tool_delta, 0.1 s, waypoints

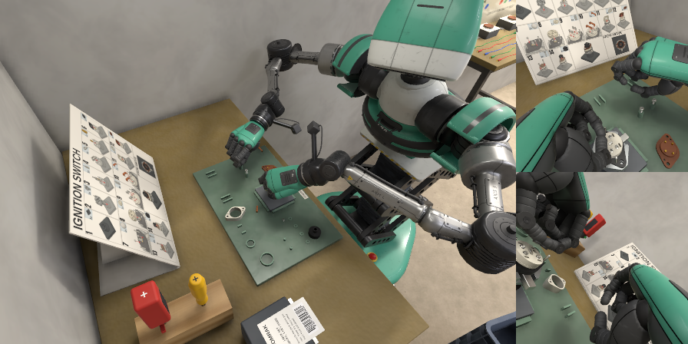R -59 655 612, -45 79 -41, -30 -57 -76, 2, tips 17 34 106, 18 60 108, 6 43 74, -9 40 66, -22 39 59. L 46 655 556, -12 85 51, 97 0 23, 0, tips 17 -41 106, 19 -52 108, 7 -44 68, -10 -41 61, -21 -40 55. Base. Camera 745, 0 74 67, 100 0 0

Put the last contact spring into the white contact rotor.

R500500500500500500499t500500500i500500500m500500501r500500500l501500500 L479502493499480501501t500505500i499493500m499501505r500500504l500501505 B500500500
